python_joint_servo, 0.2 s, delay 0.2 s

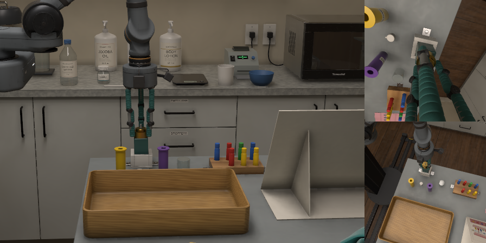R joints 13 -26 41 134 -7 6 139, 479 19 107, 1 -1 -100, -84 55 -1, 40. Torso joints 909. Camera 460 -1724 629, 8 96 -27, 100 -8 1
arm.servo_j([0.233, -0.445, 0.708, 2.343, -0.115, 0.096, 2.432])
arm.gripper.move(0.040)
torso.move(0.909)

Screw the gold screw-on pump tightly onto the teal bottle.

arm.servo_j([0.233, -0.446, 0.708, 2.344, -0.121, 0.095, 2.438])
arm.gripper.move(0.052)
